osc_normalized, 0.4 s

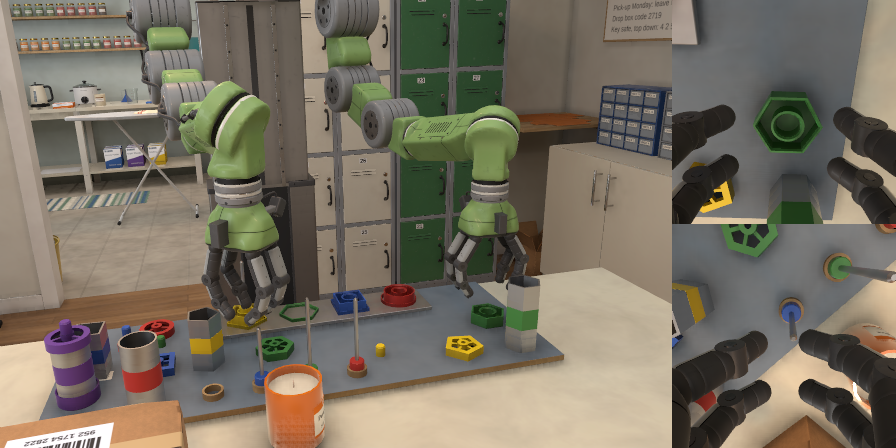R 662 -102 1002, -1 0 -100, 68 73 -1, 19, tips 18 -17 147, 18 17 147, -18 17 146, -18 -17 147. L 559 307 941, 0 0 -100, 0 100 0, 61, tips 19 38 147, 18 -39 146, -18 -39 147, -18 38 146. Base. Camera 1380 -141 1335, -93 21 -30, 23 97 -3

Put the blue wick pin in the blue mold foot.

[0.053, 0.001, -0.013, 0.009, 0.003, -0.057, 0.69, 0.000, 0.000, 0.000, 0.000, 0.000, 0.000, 0.000, 0.000, 0.000, 0.000, 0.000, 0.000, -0.002, -0.001, 0.002, 0.000, 0.000, 0.000, 0.03, 0.000, 0.000, 0.000, 0.000, 0.000, 0.000, 0.000, 0.000, 0.000, 0.000, 0.000, 0.000, 0.000, 0.000, 0.000]
